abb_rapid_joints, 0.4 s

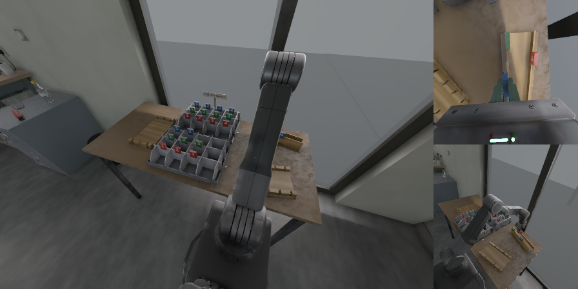R joints 1 51 59 0 70 -82, 686 -72 146, 0 0 -100, 99 -15 0, 10. Torso joints 448. Base. Head 19 46. Camera -91 26 691, 66 23 -72, 33 -95 0
MoveAbsJ [0.7,50.7,58.9,0.2,70.0,-82.3], vmax, fine, tool0;
g_MoveTo 10.0;
Set_torso [447.9];
Set_base [0.0,0.0,0.0];
Set_head [19.0,46.0];

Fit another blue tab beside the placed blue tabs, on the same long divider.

MoveAbsJ [-8.1,45.1,69.2,0.4,65.5,-75.5], vmax, fine, tool0;
g_MoveTo 0.0;
